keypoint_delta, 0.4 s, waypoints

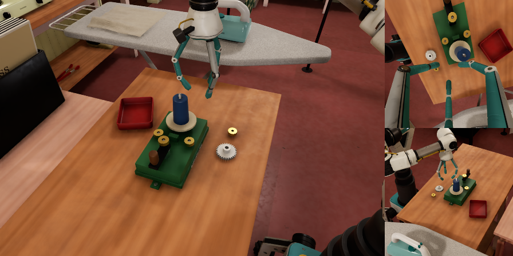R 22 412 570, 1 100 0, -39 0 92, 57, tips 0 -35 199, 30 18 199, -30 17 199. Camera 598, -1 70 71, 100 1 0

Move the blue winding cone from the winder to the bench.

R440520499480500497520500507t500500500i500500500m500500500
